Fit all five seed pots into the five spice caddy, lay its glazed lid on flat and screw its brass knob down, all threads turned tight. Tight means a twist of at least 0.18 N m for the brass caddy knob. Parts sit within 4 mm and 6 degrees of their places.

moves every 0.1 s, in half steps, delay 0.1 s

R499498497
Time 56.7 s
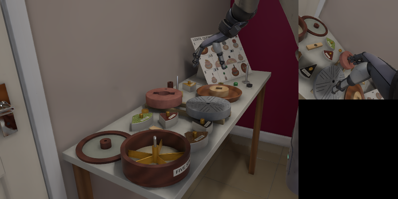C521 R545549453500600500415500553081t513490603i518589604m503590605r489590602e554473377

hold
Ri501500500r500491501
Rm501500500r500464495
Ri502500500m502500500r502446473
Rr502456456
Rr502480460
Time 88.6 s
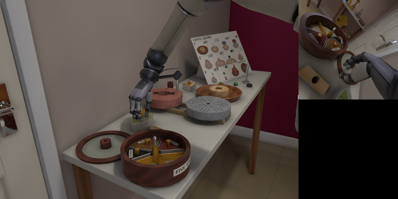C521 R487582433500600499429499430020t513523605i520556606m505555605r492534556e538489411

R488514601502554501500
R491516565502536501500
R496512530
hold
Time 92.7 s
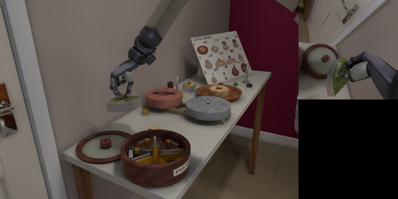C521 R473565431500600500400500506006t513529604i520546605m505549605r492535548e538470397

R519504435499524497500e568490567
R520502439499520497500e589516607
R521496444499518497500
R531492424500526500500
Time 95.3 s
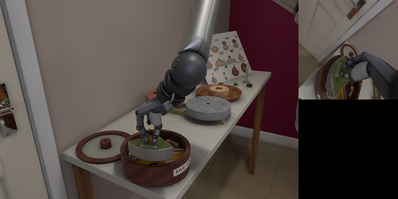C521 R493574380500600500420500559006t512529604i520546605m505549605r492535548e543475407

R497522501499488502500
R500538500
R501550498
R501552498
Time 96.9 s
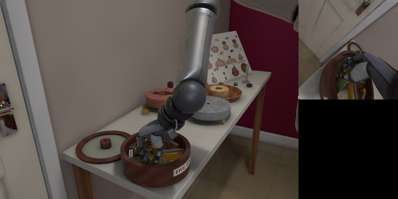C521 R493589381499600499416500554017t512524605i520551605m505555605r492535548e538487410

Ri500504500r500499505
hold
Rr500499504
R501490498
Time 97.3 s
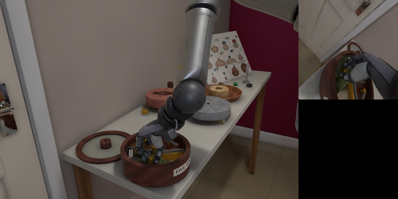C521 R493589381499600499416500554018t512524605i520555605m505555605r492534553e538487410

R501476498r500500502
R501444498
R501416498
R501404498
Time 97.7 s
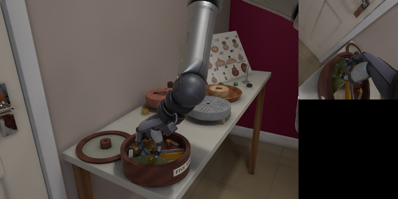C521 R493581381499600499416500554019t512524605i520555605m505555605r492534555e541481409

R501410498
R501438498
R501464498
hold
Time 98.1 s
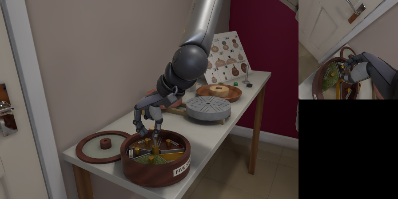C521 R493570381499600499416500554019t512524605i520555605m505555605r492534555e547472409

hold
hold
hold
B500498500
B501492500
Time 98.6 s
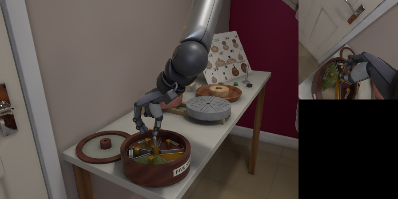C521 R493569381499600499416500554019t512524605i520555605m505555605r492534555e548471409

R500500500 B503483499
B505474498
B506465498
B507457498
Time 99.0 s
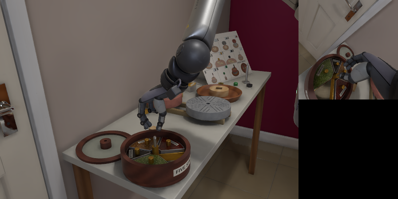C521 R496569389499600500416500554019t512524605i520555605m505555605r492534555e551471415

B507450498
B508445497
B509440497
B510436497
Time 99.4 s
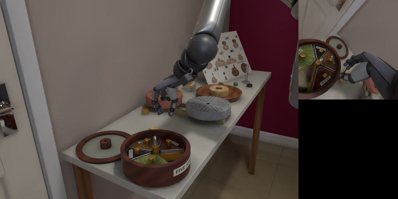C521 R506569410499600499416500555019t512524605i520555605m505555605r492534555e560471434

B511434497
B511432497
B511432496
B510432496
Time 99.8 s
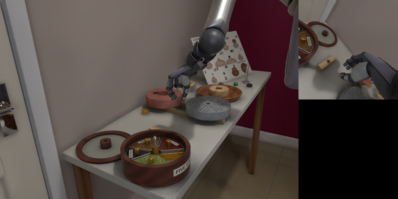C521 R520569442499600499417500556019t512524605i520555605m505555605r492534555e576471468

B510435497
B510438497
B509443497
B508448498
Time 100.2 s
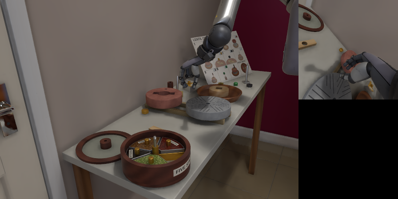C521 R531569465499600499418500557019t512524605i520555605m505555605r492534555e585471488

B507455498
B506462498
B505470498
B504478499
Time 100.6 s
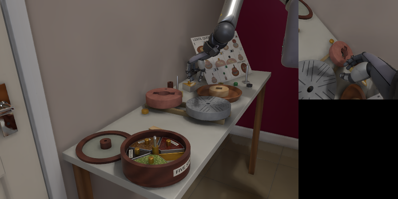C521 R540569483499600499418500557019t512524605i520555605m505555605r492534555e594471507

B502487499
hold
hold
hold
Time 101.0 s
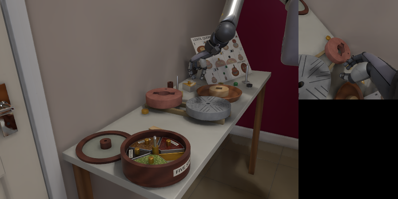C521 R542569487499600499418500557019t512524605i520555605m505555605r492534555e597471513

hold
hold
R494500511500496500500
R486498529500492500500
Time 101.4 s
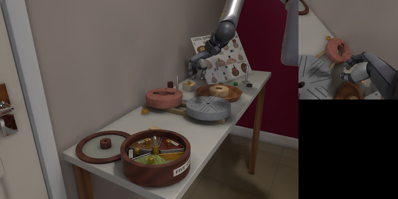C521 R542569488499600499418500557019t512524605i520555605m505555605r492534555e598471513

R465498573500478500500
R450498618500466500500
R443500654502454501500
R446500670502448501500e518496508
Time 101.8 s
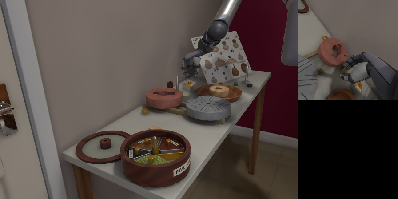C521 R536569501500600499411501546019t512524605i520555605m505555605r492534555e602472516

R464500665502444501500
R486502651501442503500
R514516631501440503500
R538540614501442503500
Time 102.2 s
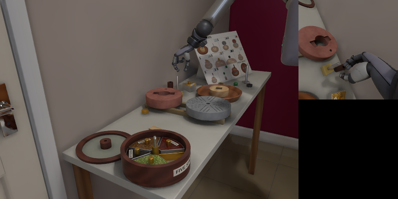C521 R531570531500600499401500511019t512524605i520555605m505555605r492534555e602472516

R559566595502444501500e515570551
R569578578502450501500e524580556
R559566551501464498500e522564543
R541544530501478498500
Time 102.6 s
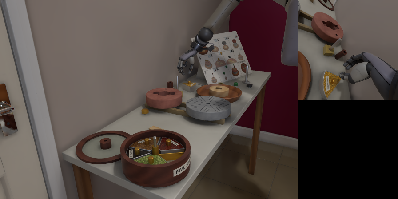C521 R540581545499600500401499483019t512524605i520555605m505555605r492534555e604480523

R520522511
R508508503500496500500
hold
hold
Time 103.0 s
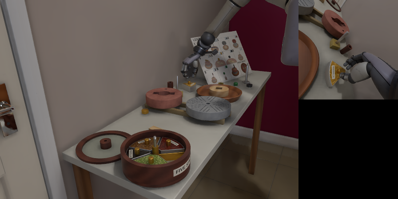C521 R544585548500600500403500476019t512524605i520555605m505555605r492534555e606486526

hold
hold
hold
R499498496
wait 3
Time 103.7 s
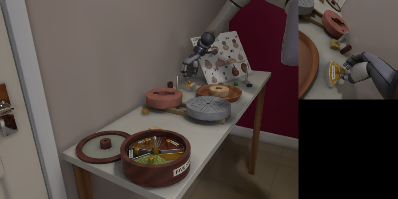C521 R544585547500600500403500476019t512524605i520555605m505555605r492534555e606486526

R499498497
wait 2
R499506497
R499514497
R499526497
R499532497
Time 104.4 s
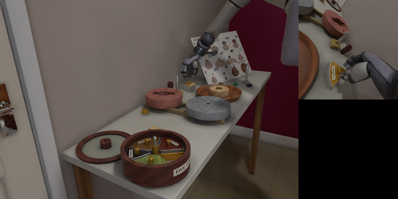C521 R544587547500600500403500476019t512524605i520555605m505555605r492534555e605488526

R499530497
R499520497t500505500i500496500m500496500
Rt500506500i500495500m500495500
Rt500506500i500495500m500495500
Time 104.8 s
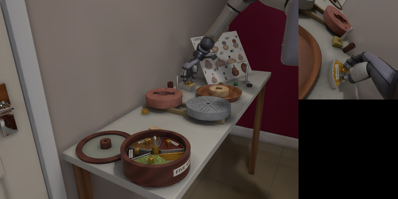C521 R543591547500600500403500476015t512526605i520553605m505553605r492534555e604491527

Rt500506500i500495500m500495500
Rt500500499i500495500m500499500
Rt500500499i500495500
Rt500507498i499499499m500497498
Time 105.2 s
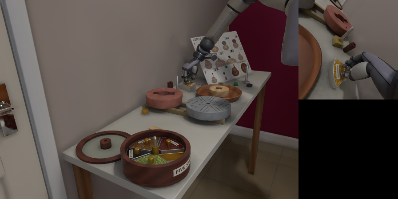C521 R543591547500600500403500476008t512529605i520549606m505550606r492534555e604491527

Rt501511498i499499499m500496499r500500498
Rt501509498i499500499m500497499
R501490498t501507498i499498499r500500497
R501474498m500496498
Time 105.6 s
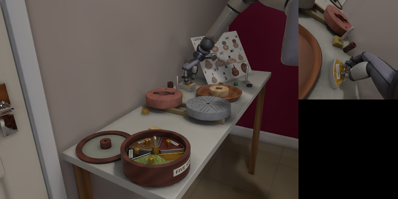C521 R543592547500600500403500477007t513530605i520549606m505550606r492534553e604491527

R499438496r500500498
R501400492
R502374475502498501500
R506370456500496500500t500507498i500496499m500496498r500501499
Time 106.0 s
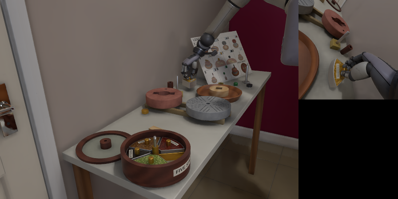C521 R543581547500600500403500476007t513530605i520549605m505550606r492534551e605480523

R509396421500492500500t500508498m500495498r500501498
R514432395500490500500
R514466380500488500500r500501498
R514484382500490500500
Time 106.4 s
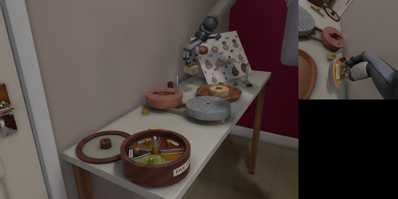C521 R544566536499600500404499473007t513530605i520549605m505550605r492535550e608468517

R510494411501492498500
R507496441
R504498470
R501498485498498499500
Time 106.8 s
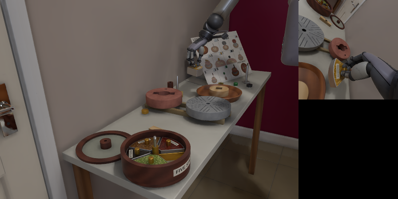C521 R546564520500600501405500468007t513530605i520549605m506550605r492536548e611463514

hold
hold
hold
B500501500
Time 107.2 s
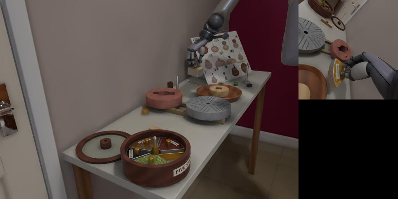C521 R546564519500600500405500468007t513530605i520549605m506550605r492536548e611462513

B500506500
B500517500
B500529500
B500540500
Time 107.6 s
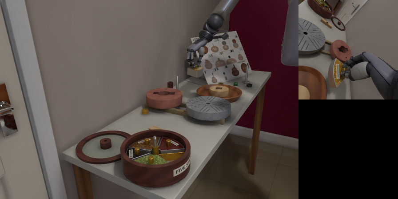C521 R545564517500600499405500468007t513530605i520549605m506550605r492536548e609462511

B500549500
B501556500
B501561500
B500564500
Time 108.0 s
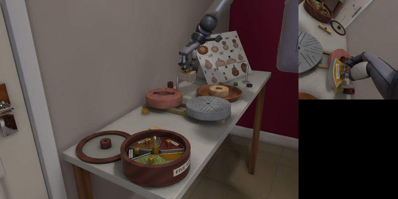C521 R531564497500600500405500468007t513530605i520549605m506550605r492536548e594462488

B500565499
B500563499
B500558500
B500552500
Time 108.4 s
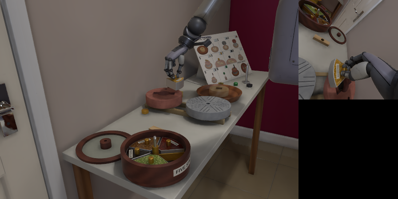C521 R515564473500600500405500468007t513530605i520549605m506550605r492536548e579463466

B501544500
B501534500
B500522500
B500511500
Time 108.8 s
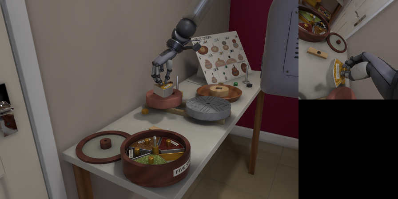C521 R504564459500600500405500468007t513530605i520549605m506550605r492536548e570462453

hold
hold
hold
hold
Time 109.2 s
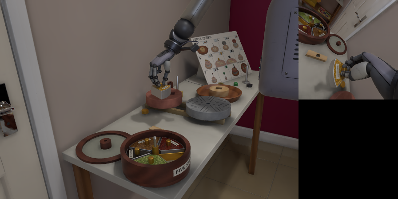C521 R504564458500600500405500468007t513530605i520549605m506550605r492536548e569462453

R499498496
hold
hold
hold
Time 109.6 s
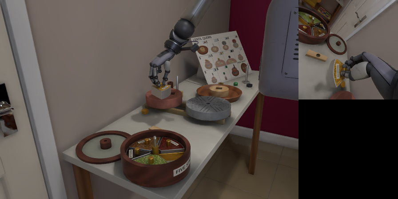C521 R504564458500600500405500468007t513530605i520549605m506550605r492536548e569463453

hold
R496498492
R488498485
R472498470500498500500
R458498455
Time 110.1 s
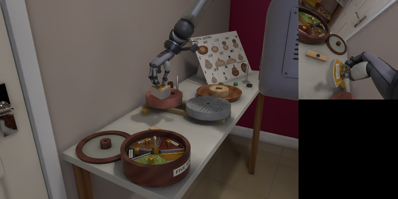C521 R503564457500600500405500468007t513530605i520549605m506550605r492536548e568463452

R450498435
R448498422500498500500
R457498408500496500500
R468498399
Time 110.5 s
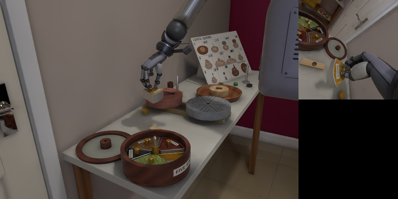C521 R496564448500600500406500467007t513530605i520549605m506550605r492536548e562463449

R487496386500496500500
R504498373
R525498361500496500500e511528535
R541498351e510542546
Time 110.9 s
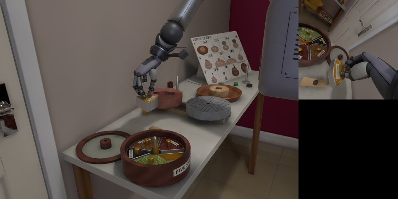C521 R492564427501600500406500465007t513530605i520549605m506550605r492536548e560464449

R556496342499496502500e495548540
R566496339
R566494351499496502500
R558496376
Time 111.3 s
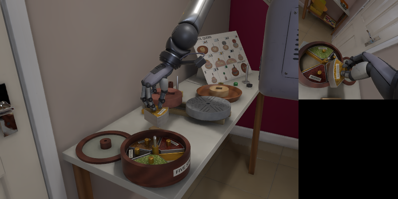C521 R500564404501600500407500463007t513530605i520549605m506550605r492536548e559470454

R538498418
R521504454
R508524482
R504544493
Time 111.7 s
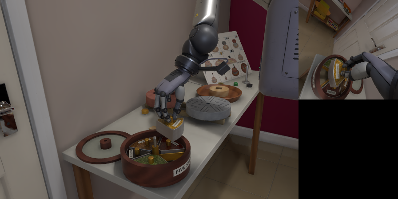C521 R507564387500600500408500462007t513530605i520549605m506550605r492536548e552475452

R501552498
R500546500
R500530500
hold
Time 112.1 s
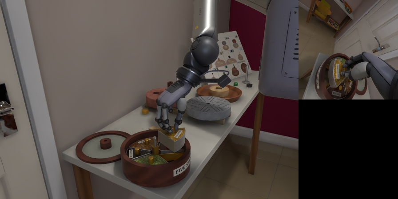C521 R508572387500600499408500462007t513530605i520549605m506550605r492536548e548483454

R501504498
hold
hold
hold
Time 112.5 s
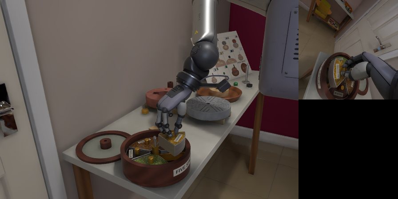C521 R508574387500600499408500462007t513530605i520549605m506550605r492536548e547485454

hold
hold
R502500501
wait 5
R498500499499500497500
R497510501499500496500e496500494
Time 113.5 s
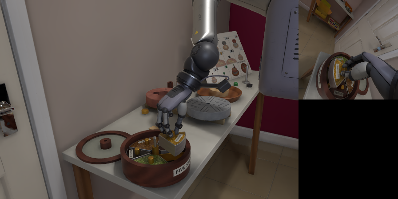C521 R508574387500600499408500462007t513530605i520548605m506550605r492536548e547485455

R497522501499500496500e491512497
R500538500e485530499
R501550498
R501554498
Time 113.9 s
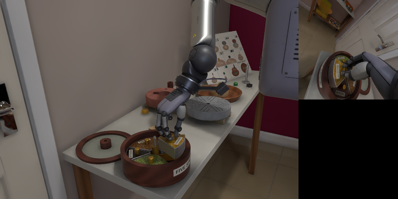C521 R508577387502600499408502462007t513530605i520549605m506550605r492536548e546487454

R501550498
R500542500
R503532499
R501520498
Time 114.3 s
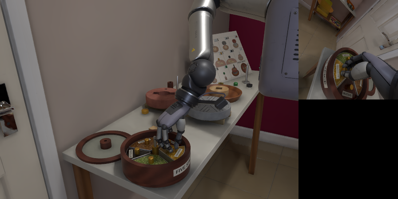C521 R508587387502600499408502462007t513530605i520548605m506550605r492536548e543497455

R501510498t500506498i499497499m500497499
Rt500502500i500499500m500499500
Rt500499500i500501500m500501500
Rt500498500i500502500m500502500
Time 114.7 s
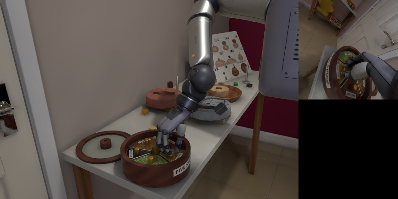C521 R508588387502600499408502462008t513529605i521549606m506550606r492536548e543498455

Rt500497500i500504500m500504500
Rt500496500i500505500m500505500
Rt500495500i500505500r500499503
Rm500502500r500499504
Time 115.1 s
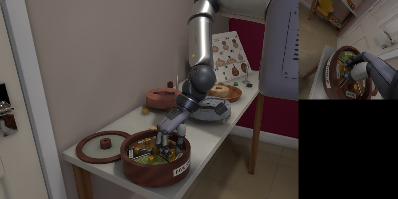C521 R508589387502600499408502462014t513526605i521552606m506554606r492536548e543498455

Rr500499505
Rm500499500r500499504
Rt500500499i499500500r500499503
R501486498
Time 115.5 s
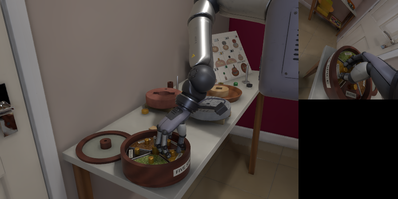C521 R508589387502600499408502462020t513523605i521556606m506556606r492534554e543498455

R501470498
R498440499
R496418501t500496500i500504500m500505500e523414493
R484420510500506500500t500488501i500512500m500513500e525414487
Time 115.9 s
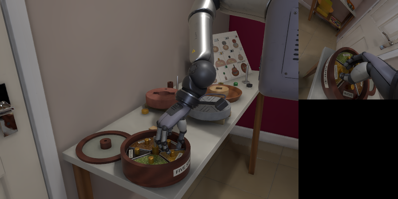C521 R508584387502600499408502462020t513523604i520556606m506555606r492534555e544494455

R461442523500514500500i500512500
R415468552500528500500t500491500
R370486581500544500500
R340496601502558501500
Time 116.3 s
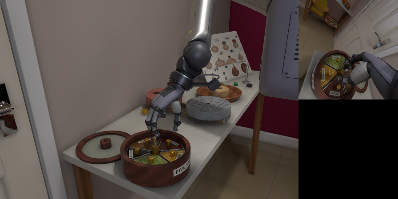C521 R502573391502600499405502468042t513512605i520567606m506567606r492534555e547483453

R335500605502566501500e462502462
R348504595502568501500
R369514583503568503500
R397538563503570503500
